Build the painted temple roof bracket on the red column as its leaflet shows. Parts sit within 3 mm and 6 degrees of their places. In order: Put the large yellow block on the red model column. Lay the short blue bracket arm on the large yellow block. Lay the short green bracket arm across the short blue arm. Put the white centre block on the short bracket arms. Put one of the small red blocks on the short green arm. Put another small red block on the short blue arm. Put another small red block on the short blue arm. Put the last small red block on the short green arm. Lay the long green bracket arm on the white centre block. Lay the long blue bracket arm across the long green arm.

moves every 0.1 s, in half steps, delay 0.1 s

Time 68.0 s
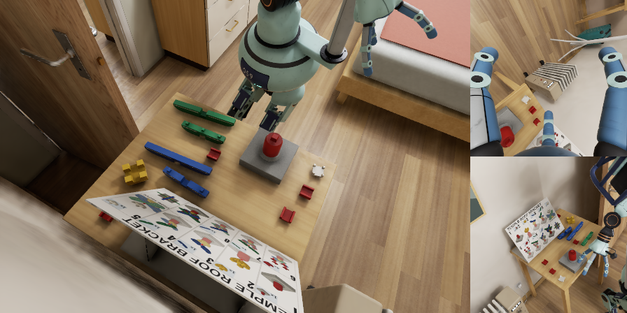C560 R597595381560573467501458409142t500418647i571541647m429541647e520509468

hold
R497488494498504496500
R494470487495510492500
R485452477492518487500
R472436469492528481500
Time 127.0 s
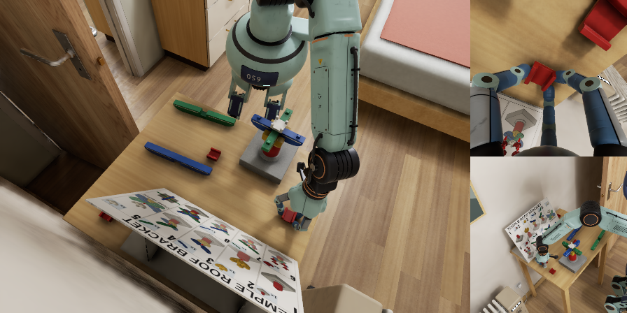C560 R548671299492598485589500454030t500463647i513508647m486508646e543556377

R500486500
R500474500
R500462500
R500456502
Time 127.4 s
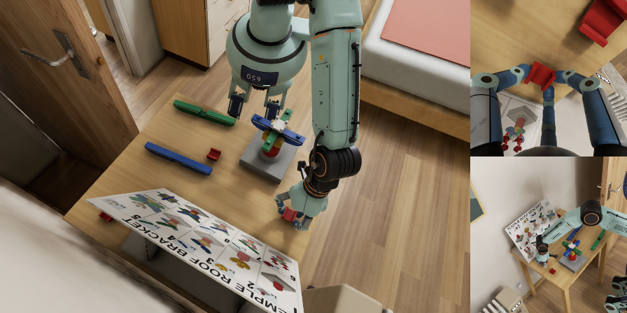C560 R548668299492598484589500454030t500463647i513508647m486508646e543554378

R500458500
R498476500
R500492500
hold
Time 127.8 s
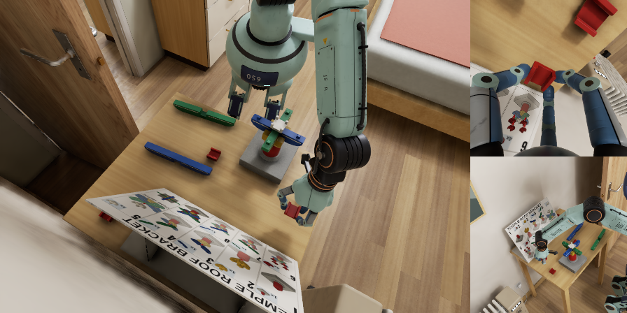C560 R548660300492598484589500454030t500463647i513508647m486508646e543550381

hold
R498480500
R496456504
R492432515502502500500
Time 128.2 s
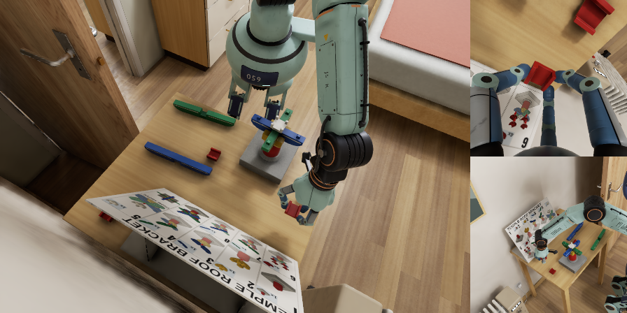C560 R548657300492598484589500454030t500463647i513508647m486508646e543549381

R485416530
R476406551502504498500
R465404568504504498500
R457414581506504499500
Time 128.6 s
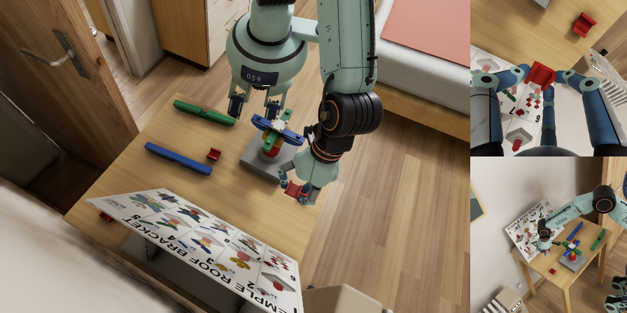C560 R543638308493599485588499452030t500463647i513508647m486508646e540536391

R454426590506504499500
R454446592504504498500
R456464588504504498500
R469496564
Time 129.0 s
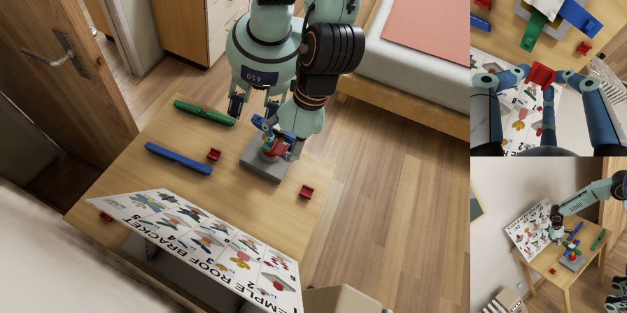C560 R533623328494599487586499449030t500463647i513508647m486508646e535521410

R482522536
R492522515
hold
hold
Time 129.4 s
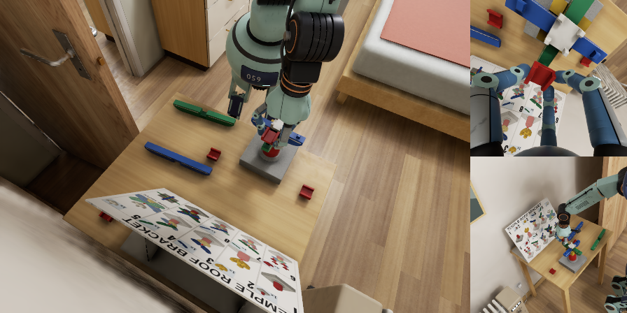C560 R530626335494599489586499449030t500463647i513508647m486508646e533517416

hold
R500504500500500502500
R500508500
R502510500
R500508500
